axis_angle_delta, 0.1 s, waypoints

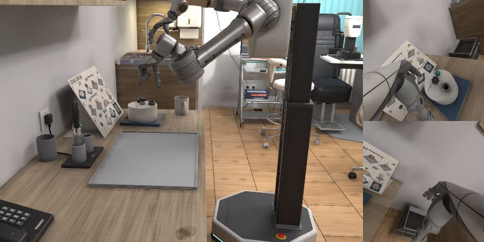R 634 -296 379, 0 0 -100, 100 -8 0, 104, tips 9 -10 133, 25 112 135, 7 113 135, -11 113 131. L 599 83 211, 1 -1 -100, -93 37 -1, 73, tips 9 10 133, 16 -112 134, 7 -47 80, -11 -44 71. Base. Camera 118 1794 574, 18 -94 -30, -98 -19 1

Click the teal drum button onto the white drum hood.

done
